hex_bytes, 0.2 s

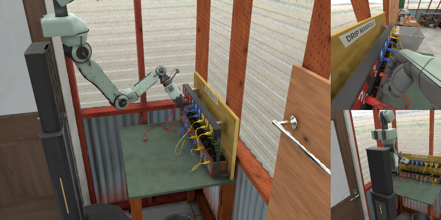R 109 861 1801, 53 83 17, 16 10 -98, 1, tips 22 40 129, 25 66 131, 8 54 75, -14 53 67. Base. Camera 1121, -1 45 89, 100 2 0

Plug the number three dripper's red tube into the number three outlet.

8327F7826800800800FFF800800800800800800800800800800800800800800800
